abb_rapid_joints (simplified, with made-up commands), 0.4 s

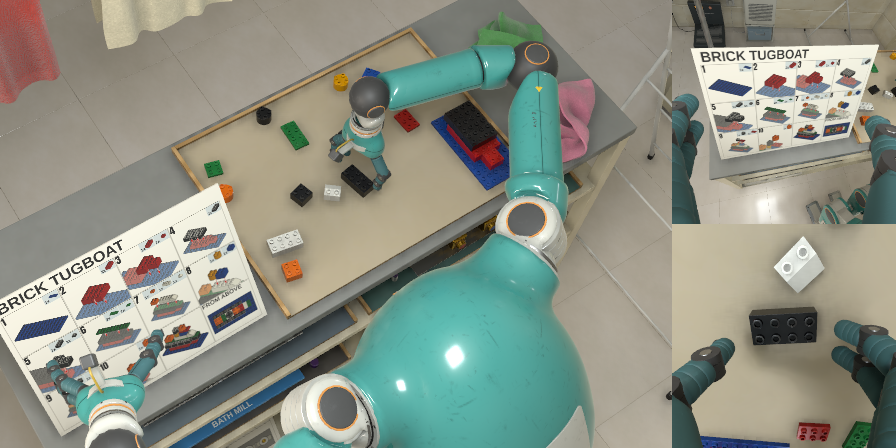R joints 100 76 -68 119 95 -88 65, 448 -211 63, 0 0 -100, 100 3 0, 78, tips 0 -49 146, 12 47 146, -12 47 147. L joints 134 147 -66 118 -47 77 -96, 328 426 380, 72 -37 -58, -38 -92 11, 126, tips 0 75 145, 12 -74 147, -12 -74 147. Torso joints 396. Base. Camera -225 591 1720, 32 -36 -87, -68 -73 5
T_ROB_R: MoveAbsJ [100.2,75.8,-68.0,118.9,94.9,-88.0,64.8], v10, fine, tool0;
T_ROB_R: g_MoveTo 78.5;
T_ROB_R: Set_thumb [0.0,-48.7,145.7];
T_ROB_R: Set_index [11.5,47.0,146.3];
T_ROB_R: Set_middle [-11.5,46.8,146.6];
T_ROB_L: MoveAbsJ [133.8,147.0,-65.9,118.3,-46.7,77.3,-96.2], v10, fine, tool0;
T_ROB_L: g_MoveTo 126.1;
T_ROB_L: Set_thumb [0.0,75.1,145.5];
T_ROB_L: Set_index [11.5,-74.1,146.5];
T_ROB_L: Set_middle [-11.5,-74.1,146.5];
Set_torso [396.2];
Set_base [0.0,0.0,0.0];

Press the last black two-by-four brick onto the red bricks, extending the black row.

T_ROB_R: MoveAbsJ [98.9,75.5,-68.2,119.2,93.8,-86.4,65.0], v20, fine, tool0;
T_ROB_R: g_MoveTo 78.8;
T_ROB_R: Set_thumb [0.0,-48.7,145.8];
T_ROB_R: Set_index [11.5,47.1,146.3];
T_ROB_R: Set_middle [-11.5,47.2,146.6];
Set_base [0.1,-0.1,0.0];
